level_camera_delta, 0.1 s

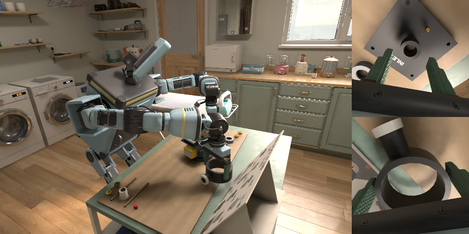R 142 564 749, 0 100 0, -54 0 84, 109. L 182 551 1166, 0 100 1, 1 -1 100, 56. Base. Camera 633, -2 39 92, 100 5 0

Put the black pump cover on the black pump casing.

R499464502500499500486 L500500500 B500500500
